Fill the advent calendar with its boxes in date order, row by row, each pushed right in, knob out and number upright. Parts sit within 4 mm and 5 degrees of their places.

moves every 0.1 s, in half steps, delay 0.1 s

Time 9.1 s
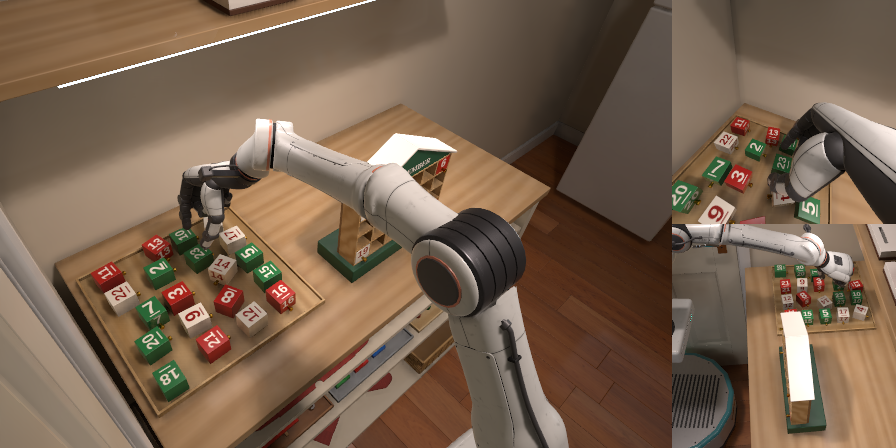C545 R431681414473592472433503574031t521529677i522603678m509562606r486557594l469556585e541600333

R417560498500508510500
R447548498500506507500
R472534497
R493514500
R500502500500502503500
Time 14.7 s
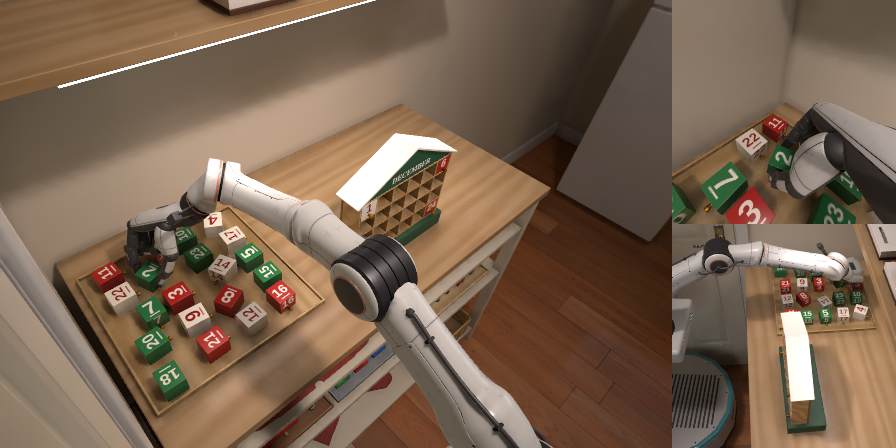C545 R409706408482590461409500542025t521534677i521597678m509564589r486561580l469559572e522628349

Rt500498500i500502500
Rt500494500i501506500m500498506r500497504l501498504
Rt500496500i501505500m500499508r500498504
Rt500498500i500503500m500500508r500497509l501497508
Rm500500508r500499506l500499505
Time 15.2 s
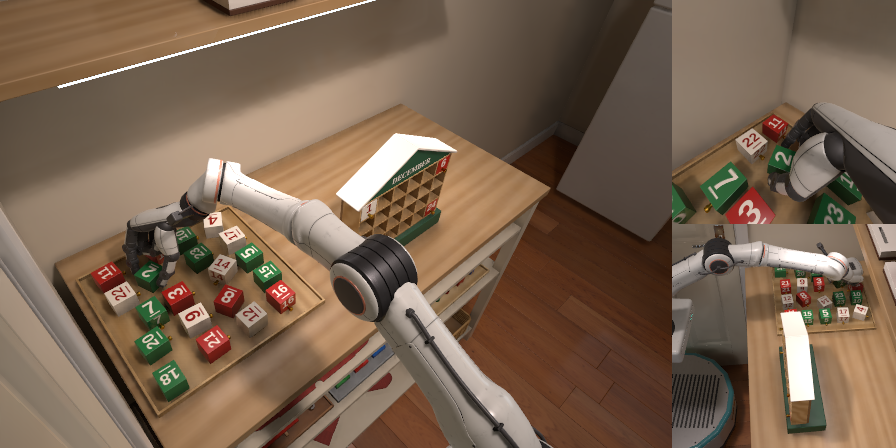C545 R409706408482590461409500542032t521529677i521603678m509563596r486559584l469557576e522628349

R503488500m500499507l500500504
R503470500m500500503r500500503l501500502
R507460508497500500500m499500503r500499504l501500502
R514464521492500504500r500500503l501500502
R517482530489500504500r500500503l500500502
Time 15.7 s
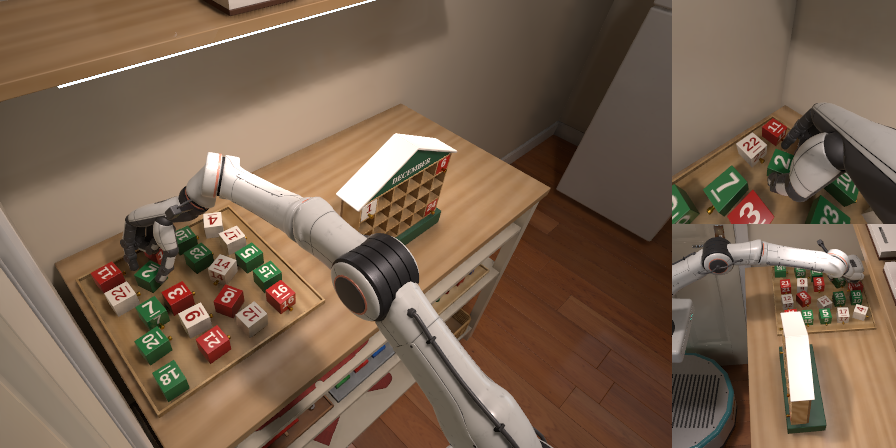C545 R409700409482590460409500542032t521530677i521604678m509562604r486557592l469556582e523628350

R515504526489500504500m500500501
R509522514l501499501
R505530506496500502500
R501524498
R501512498
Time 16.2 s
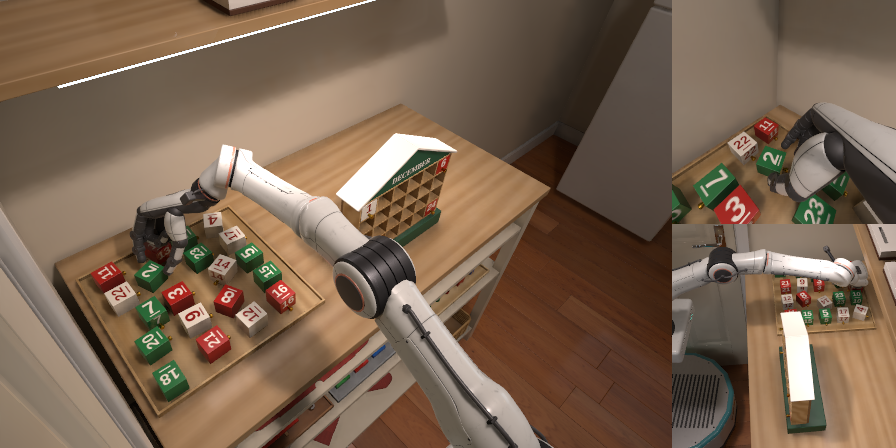C545 R412704413479586454409500542031t521530677i521604678m509562605r486557594l470555584e523635354

hold
hold
Rt500503500i500496500
Rt500505500i500493500
Rt500505500
R504498498t500504500i500493499
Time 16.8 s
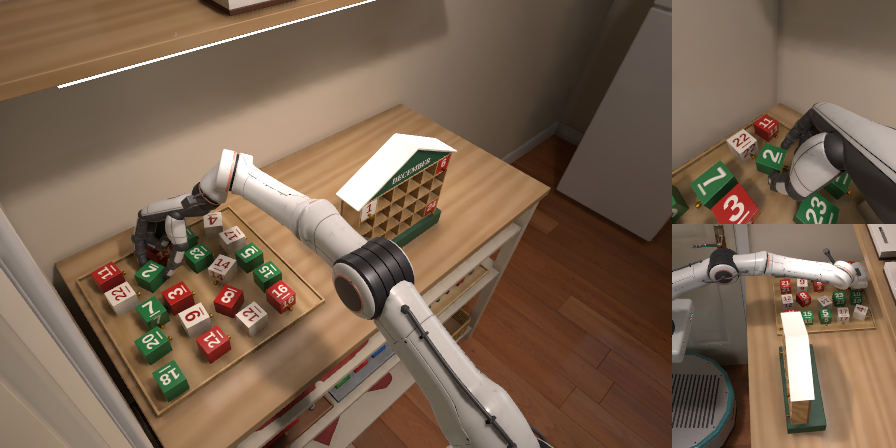C545 R412705413479586454409500542026t521533677i521599679m509562605r486557594l470555584e523635354

Rt500504500i500493500
Rt500503499i500494499r500500499
Rt501513497i502486496m500500497r500500496l500501497
Rt502523494i503477493m500500495l501500496
R503494500t502527493i503475493r500500496l501501496
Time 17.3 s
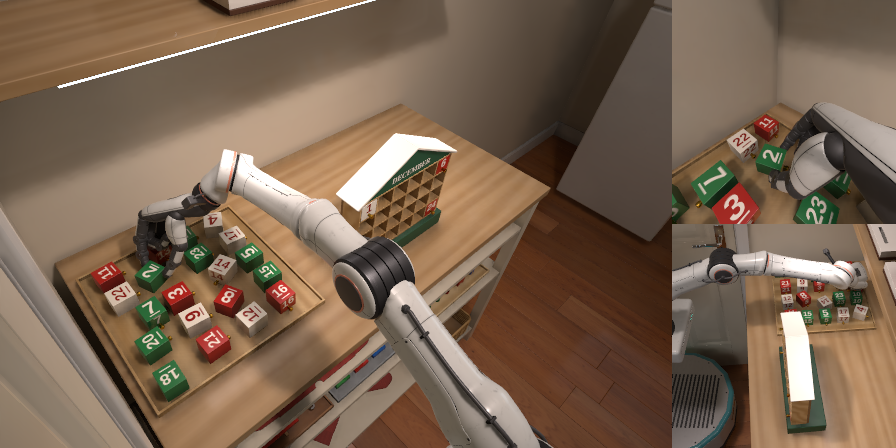C545 R412705413479586454409500542022t521535676i522595678m509562603r486557592l470556582e523635354

R503478500t502527493i503475493m500500495r500500496l501501496
R503458500m500500496r500500496
R507442498501506496500m500500496r500501496l500501497
R518436496500516490500m500500496r499501496l500501497
R543436490498524486500m500500496r499501496l500501497
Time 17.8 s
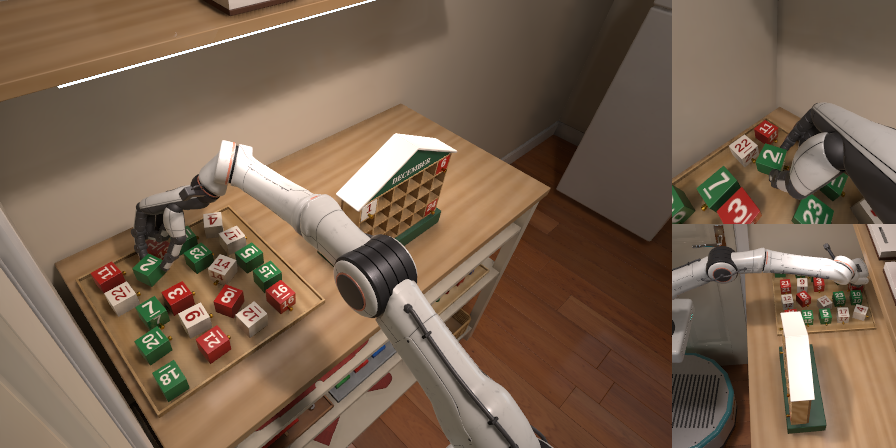C545 R412696413479587455411502545021t521536676i521595678m509562596r486558585l470557577e525628351

R566442485497528480500m500500496r499501496l500501497
R586446482497532478500i504475492m500501496r500501497
R598450479498534476500r500502498l500501498
R610452477498534476500m500502498r500502498
R622452474497536478500
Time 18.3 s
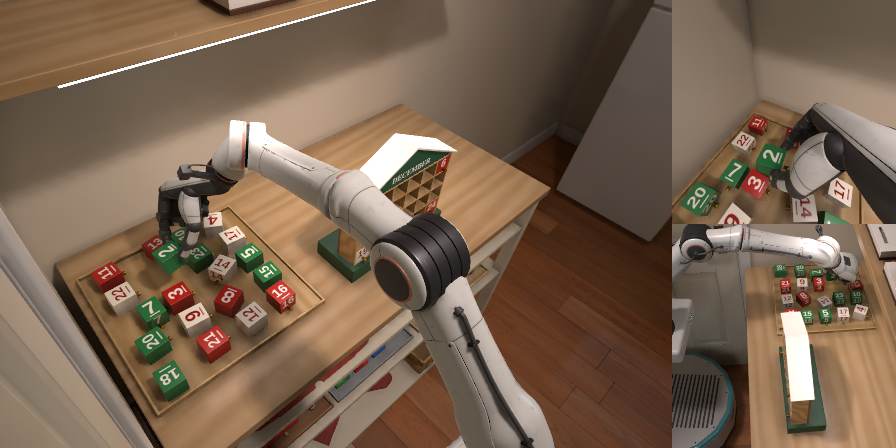C545 R433682409481589458430518569021t521536676i521594678m509563590r486559581l469559573e540602335

R627454470498538479500
R628456469500538480500
R631456468500540483500
R630460467501540486500
R634462465504540485500
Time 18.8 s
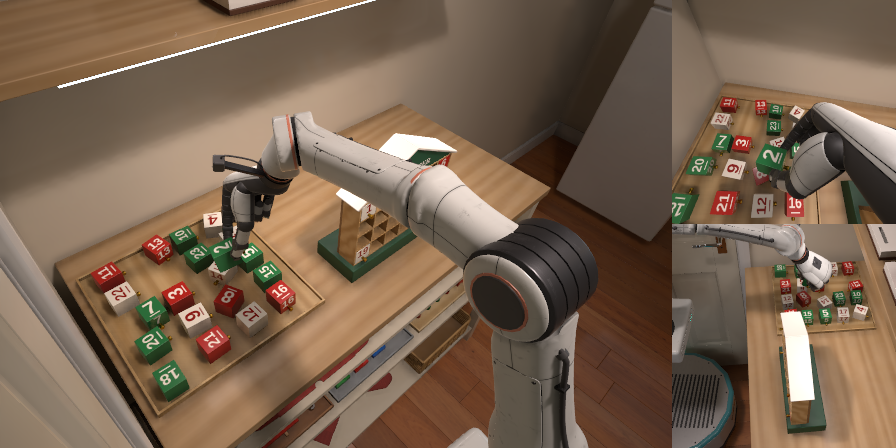C545 R466670401479591465464526590022t521536676i521594678m509564589r486560580l469559572e562585311

R632464467504540488500
R634466468506542489500
R634470471506544492500
R638472476508548493500
R640476487512550494500
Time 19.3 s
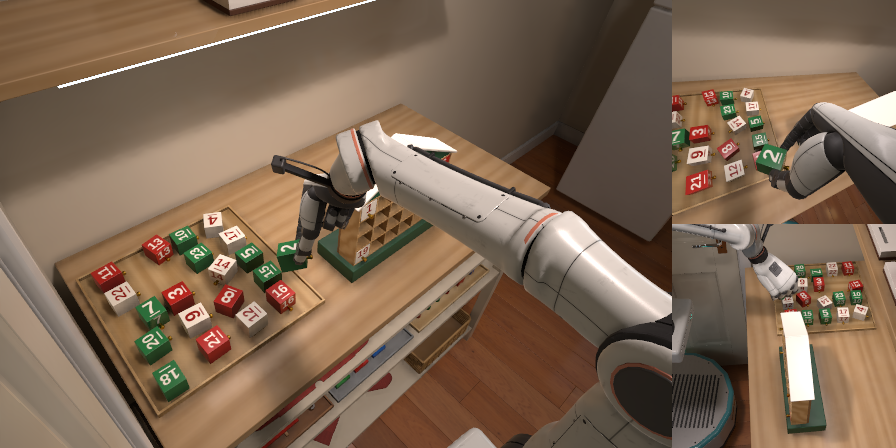C545 R501661392472594481505522598022t521536676i521594678m509564589r486560580l469559572e582582284

R638482503514550495500
R629490524515550496500
R625496546518552499500
R614500565523552502500
R601504575525550506500
